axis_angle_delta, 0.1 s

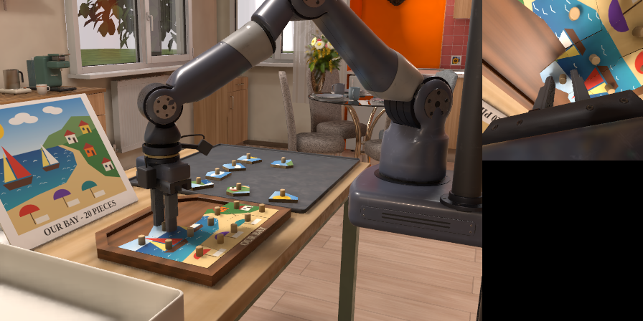R 442 425 38, 1 -1 -100, -94 34 -1, 30. Base. Camera -79 1138 376, 44 -87 -24, -89 -45 0

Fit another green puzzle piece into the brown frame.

position: 0.0 0.0 0.7
base: 0.0 0.0 0.0
